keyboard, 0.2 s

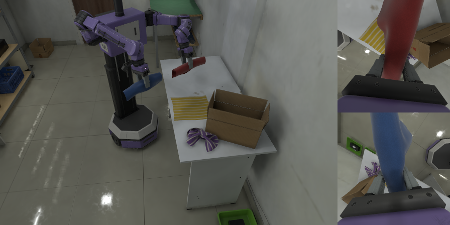R -147 744 1044, 15 98 -14, -71 21 68, 50. L 118 763 1273, 20 95 -23, 61 -31 -73, 50. Base. Camera 1102, -1 68 73, 100 1 0

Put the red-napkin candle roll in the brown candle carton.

R> x10 L> x10 B 0 0 -0.2
